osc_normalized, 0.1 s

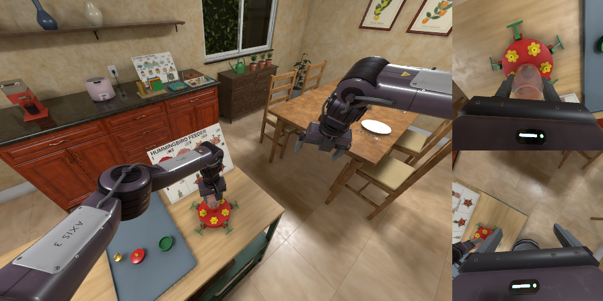R 549 -342 413, 27 -11 -96, -38 -92 -1, 110. L 578 20 124, 1 0 -100, -20 98 0, 57. Base. Camera 142 -9 805, 75 -5 -66, -7 -100 0

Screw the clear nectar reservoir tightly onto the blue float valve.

[0.000, 0.000, 0.000, 0.000, 0.000, 0.000, -1.00, 0.000, -0.003, -0.017, 0.000, 0.000, 0.000, 0.02, 0.000, 0.000, 0.000]
